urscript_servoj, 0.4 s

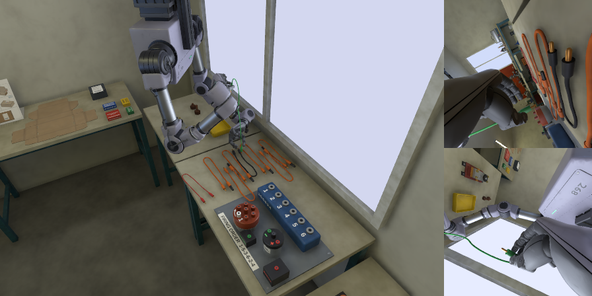R joints 4 9 130 -89 102 55, 291 -36 1321, 47 82 -33, -87 49 0, 6, tips 15 34 125, 21 55 126, 5 55 124, -12 43 56, -28 40 51. L joints 0 3 49 -100 94 -34, 316 27 924, 46 -86 -21, 88 47 -3, 27, tips 14 -26 125, 22 -68 125, 5 -67 125, -11 -40 66, -27 -38 59. Torso joints 758. Base. Camera 581 -1238 1983, -21 74 -64, 97 23 -6
servoj([0.0744, 0.1497, 2.2740, -1.5448, 1.7720, 0.9520]) # right
rq_move(239) # right
set_thumb([0.015, 0.034, 0.125]) # right
set_index([0.021, 0.055, 0.126]) # right
set_middle([0.005, 0.055, 0.124]) # right
set_ring([-0.012, 0.043, 0.056]) # right
set_little([-0.028, 0.040, 0.051]) # right
servoj([-0.0081, 0.0587, 0.8620, -1.7496, 1.6348, -0.5884]) # left
rq_move(183) # left
set_thumb([0.014, -0.026, 0.125]) # left
set_index([0.022, -0.068, 0.125]) # left
set_middle([0.005, -0.067, 0.125]) # left
set_ring([-0.011, -0.040, 0.066]) # left
set_little([-0.027, -0.038, 0.059]) # left
set_torso([0.758])
set_base([0.000, 0.000, 0.0000])

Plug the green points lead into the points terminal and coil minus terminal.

rq_move(254) # right
set_thumb([0.017, 0.044, 0.122]) # right
set_index([0.020, 0.047, 0.123]) # right
set_middle([0.005, 0.054, 0.124]) # right
set_little([-0.027, 0.040, 0.051]) # right
servoj([0.0189, 0.0220, 0.8392, -1.7723, 1.6120, -0.5768]) # left
set_thumb([0.015, -0.026, 0.125]) # left
set_index([0.022, -0.069, 0.126]) # left
set_little([-0.027, -0.038, 0.060]) # left
